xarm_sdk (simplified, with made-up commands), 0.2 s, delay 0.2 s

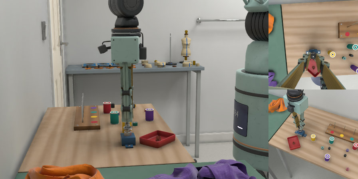R 575 164 101, 0 0 -100, -19 -98 0, 25. Camera 683 1279 389, -11 -98 -19, -99 12 -1
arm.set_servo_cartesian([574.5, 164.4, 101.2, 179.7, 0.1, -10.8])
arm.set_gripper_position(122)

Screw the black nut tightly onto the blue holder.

arm.set_servo_cartesian([574.5, 164.4, 101.2, 179.8, 0.1, -19.3])
arm.set_gripper_position(98)
